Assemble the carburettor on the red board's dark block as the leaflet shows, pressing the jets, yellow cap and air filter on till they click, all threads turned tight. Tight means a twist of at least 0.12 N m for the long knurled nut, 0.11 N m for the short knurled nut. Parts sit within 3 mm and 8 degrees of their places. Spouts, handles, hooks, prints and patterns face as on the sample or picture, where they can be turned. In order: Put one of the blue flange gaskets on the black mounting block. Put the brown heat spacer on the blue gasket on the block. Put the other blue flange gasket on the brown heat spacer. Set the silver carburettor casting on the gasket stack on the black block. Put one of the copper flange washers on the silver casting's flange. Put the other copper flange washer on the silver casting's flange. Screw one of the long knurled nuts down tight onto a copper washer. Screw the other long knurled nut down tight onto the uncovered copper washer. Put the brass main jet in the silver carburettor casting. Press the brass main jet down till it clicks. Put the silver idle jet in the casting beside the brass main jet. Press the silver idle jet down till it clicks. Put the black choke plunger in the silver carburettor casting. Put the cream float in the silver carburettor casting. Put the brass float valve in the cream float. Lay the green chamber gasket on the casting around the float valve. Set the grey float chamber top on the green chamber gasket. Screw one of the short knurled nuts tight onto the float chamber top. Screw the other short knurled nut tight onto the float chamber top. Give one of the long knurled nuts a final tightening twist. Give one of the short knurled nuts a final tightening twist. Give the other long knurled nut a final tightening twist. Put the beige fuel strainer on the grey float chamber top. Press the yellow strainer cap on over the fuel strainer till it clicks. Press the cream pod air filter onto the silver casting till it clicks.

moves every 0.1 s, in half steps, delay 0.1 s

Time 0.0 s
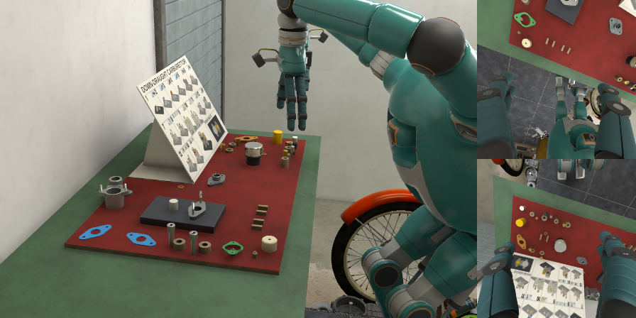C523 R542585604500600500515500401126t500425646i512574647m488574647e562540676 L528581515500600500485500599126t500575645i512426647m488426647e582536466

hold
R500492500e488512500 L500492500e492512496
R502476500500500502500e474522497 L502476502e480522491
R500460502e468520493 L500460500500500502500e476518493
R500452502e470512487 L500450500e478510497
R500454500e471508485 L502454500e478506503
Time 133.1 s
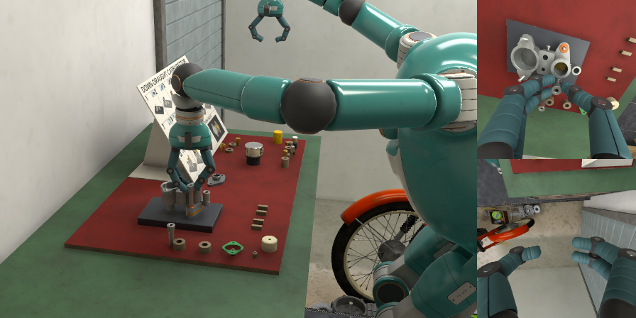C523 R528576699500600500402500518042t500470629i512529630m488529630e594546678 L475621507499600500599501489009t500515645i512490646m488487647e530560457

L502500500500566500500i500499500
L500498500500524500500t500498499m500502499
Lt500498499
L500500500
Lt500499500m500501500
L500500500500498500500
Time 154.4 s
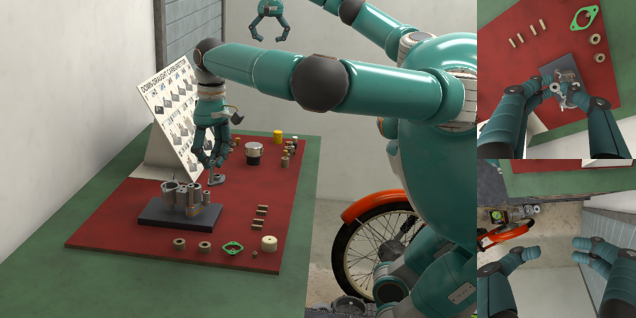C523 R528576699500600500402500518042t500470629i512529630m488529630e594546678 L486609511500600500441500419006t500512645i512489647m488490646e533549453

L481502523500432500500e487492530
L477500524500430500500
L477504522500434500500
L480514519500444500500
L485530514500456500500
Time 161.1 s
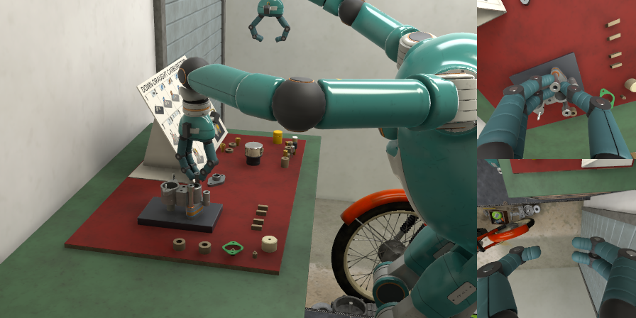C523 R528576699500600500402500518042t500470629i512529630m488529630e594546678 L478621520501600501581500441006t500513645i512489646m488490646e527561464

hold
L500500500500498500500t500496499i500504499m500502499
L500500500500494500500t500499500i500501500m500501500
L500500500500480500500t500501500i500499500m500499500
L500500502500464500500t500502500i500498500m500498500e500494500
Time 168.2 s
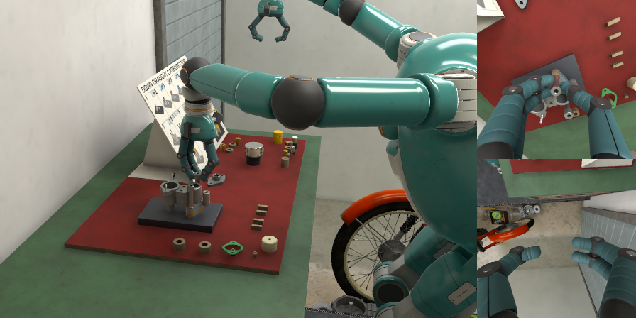C523 R528576699500600500402500518042t500470629i512529630m488529630e594546678 L479621521500600500580500440009t500514646i512488646m488487647e526561465

L500500500500482500500t500503500i500497500m500498500
L498500500500464500500t500504500i500496500m500496500
L496500501500432500500t500505500i500495500m500495500
L496500501500402500500m500496500
L496500501500388500500m500498500
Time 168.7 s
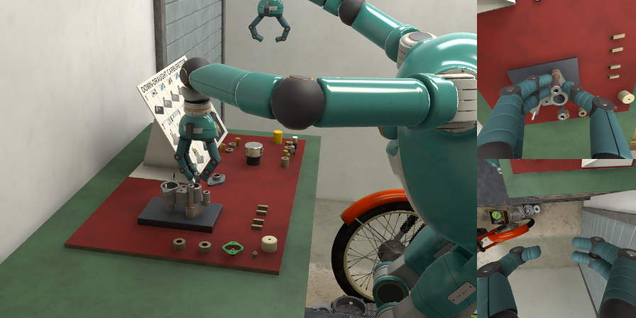C523 R528576699500600500402500518042t500470629i512529630m488529630e594546678 L478621521500600500594500467016t500518646i512485646m488483647e526561465

L496500499500386500500e499490504
L496500499500386500500
L497502497500386500500i500499500
L497502497500386500500
L497500495500386500500t500499500
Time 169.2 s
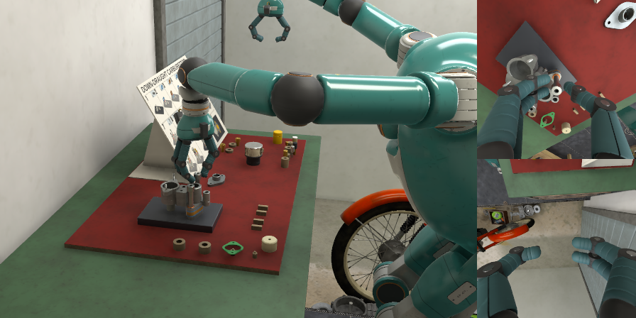C523 R528576699500600500402500518042t500470629i512529630m488529630e595546678 L477621521500600500576500566021t500520646i512482646m488481647e526559466

L499500494500386500500
L499500496500386500500
L501500496500386500500
L501500496500386500500m500501499e501490498
L501500496500386500500
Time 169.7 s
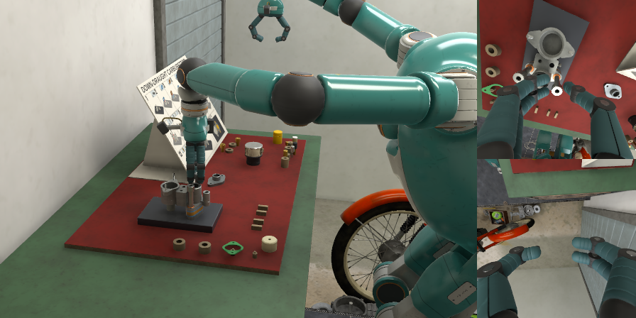C523 R528576699500600500402500518042t500470629i512529630m488529630e595546678 L477621520500600500479500598020t500519646i512482646m488481647e526559465

L501500498500386500500
L503500497500386500500
L505500497500386500500
L506500499500386500500m500499501
L504500501500386500500e502488500
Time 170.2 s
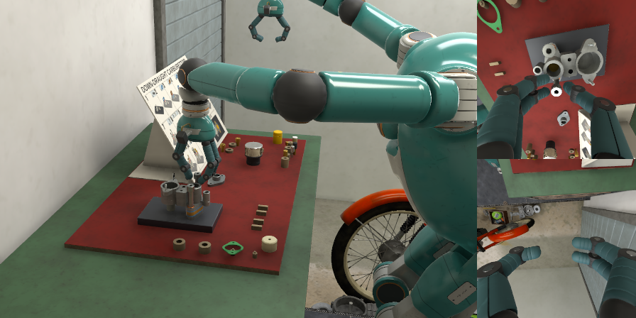C523 R528576699500600500402500518042t500470629i512529630m488529630e594546678 L477621519500600499404500529020t500519646i512482646m488482646e527557464

L504500501500386500500
L504500501500384500500
L505502503500386500500
L503500503500386500500
L503500505502386500500
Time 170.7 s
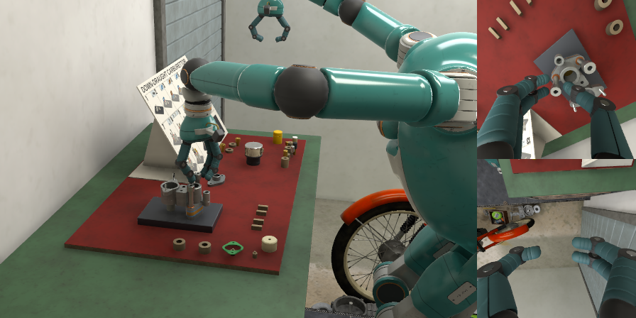C523 R528576699500600500402500518042t500470629i512529630m488529630e595546678 L479621519500600499429499430020t500519646i512482646m488481647e527556464

L501500506502386500500e499490504
L501500504500386498500
L501502504500394498500t500500499
L499500504500432500500
hold
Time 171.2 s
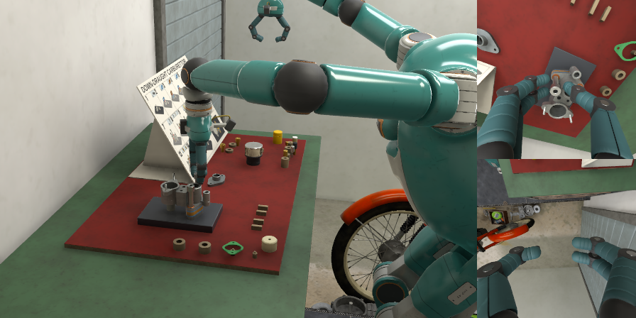C523 R528576699499600500402500518042t500470629i512529630m488529630e594546678 L479621520500600500525500403020t500519646i512482646m488481647e527554465

L500500500500496500500
hold
hold
L500500500500512500500t500497500i500503500m500505499
L500500498500528500500t500496500i500504500m500506499
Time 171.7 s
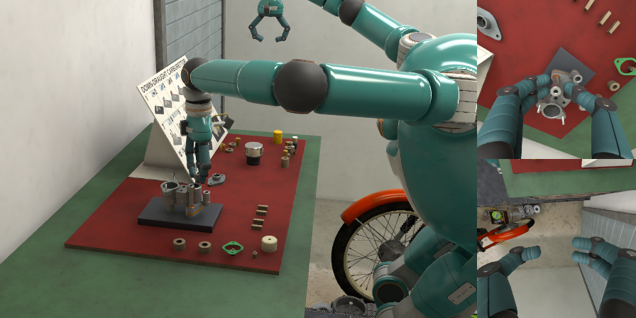C523 R528576699500600500402500518042t500470629i512529630m488529630e594546678 L479621521500600500536499407021t500520645i512482646m488481647e527554465

L500500498500564500500
L501500496500598500500t500501500i500499500m500501500
L500500494500612500500t500494498i500505499m500505499
L499500494500614500500t500486494i500511496m500510496
L499500496500614500500t500479490i500517493m500517493e501500498
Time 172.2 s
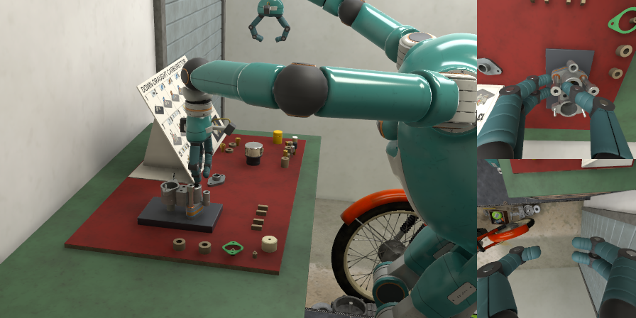C523 R528576699500600500402500518042t500470629i512529630m488529630e594546678 L479621520500600500470500405014t500516645i512485646m488486646e527555464

L497500497500616500500
L498500499500616500500t500485493i500507497
L498500499500616500500t500488495i500500501m500514495
L498500500500616500500t500490496i500497502m500512495
L498500500500614500500t500492497i500496502m500511496
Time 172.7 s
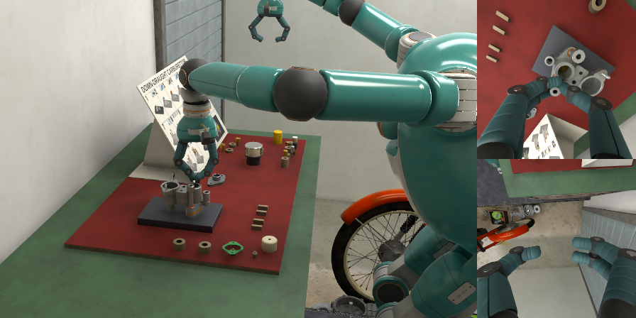C523 R527576699500600500402500518042t500470629i512529630m488529630e594546678 L478621519500600500402500481001t500511643i512500641m488487646e527557464

L498500500500614500500t500493497i500496502m500510497
L498500500500616500500t500494498i500496502m500508497e497502505
L499500502500616500500t500495498i500496502m500507498
L499500502500616500500i500496502m500506498
L499500502500614500500t500496498
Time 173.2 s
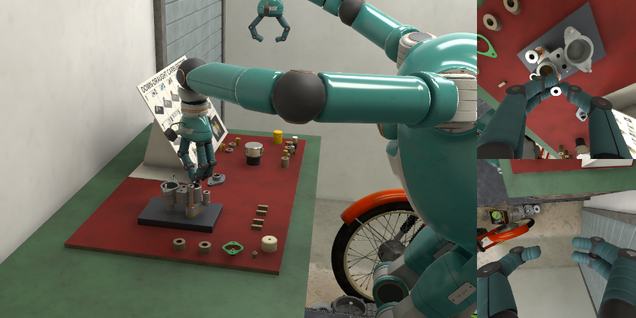C523 R528576699500600500402500518042t500470629i512529630m488529630e594546678 L477621520500600500437500578005t500513644i512494643m488487646e526558465

L500500502500614500500t500496499i500497501
L500500502500616500500t500497499m500505498
L501500504500616502500e499500502
L503500503500616502500
L502500501500616500500i500499500m500503499
